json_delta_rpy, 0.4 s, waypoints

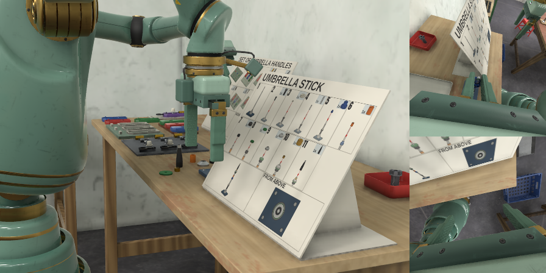R 291 -407 161, 0 0 -100, 0 -100 0, 110. L 472 -61 234, 0 -74 -68, -100 0 0, 15. Base. Camera -28 -1226 353, 36 91 -19, 93 -36 1

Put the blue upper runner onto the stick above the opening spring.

{"right": {"position": {"x": 0.1, "y": 0.1, "z": 0.0}}, "left": {"position": {"x": 0.8, "y": -0.2, "z": -5.8}, "grip": 0.07}}
